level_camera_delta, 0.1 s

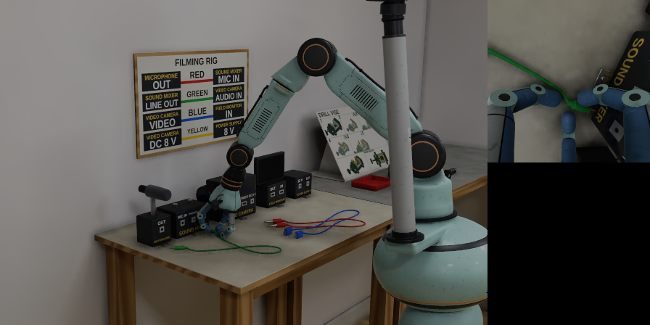R -82 598 1755, -30 95 6, -61 -24 76, 24, tips 0 -19 132, 18 11 133, -18 10 133. Base. Camera 603, 0 21 98, 100 0 0

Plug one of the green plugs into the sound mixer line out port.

R500502501500500500499t500500501i499499500m501499500 B500500500
